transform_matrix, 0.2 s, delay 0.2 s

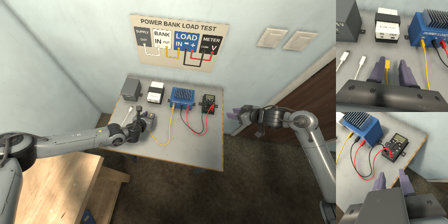R 566 -333 152, 51 36 -78, 57 -82 -1, 36. L 590 105 79, 74 -25 -63, -32 -95 0, 36. Base. Head 0 62. Camera 224 0 808, 47 0 -88, 0 -100 0
right matrix: 0.641 0.572 0.511 0.566 0.442 -0.820 0.363 -0.333 0.627 -0.007 -0.779 0.152; gripper: 0.036
left matrix: 0.597 -0.317 0.737 0.590 -0.199 -0.948 -0.247 0.105 0.777 0.001 -0.629 0.079; gripper: 0.036
base: 0.000 0.000 0.000
head: 0.002 1.084

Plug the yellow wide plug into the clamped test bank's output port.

right matrix: 0.641 0.572 0.511 0.566 0.442 -0.820 0.362 -0.333 0.627 -0.006 -0.779 0.152
left matrix: 0.593 -0.333 0.733 0.583 -0.209 -0.943 -0.259 0.122 0.777 0.001 -0.629 0.070
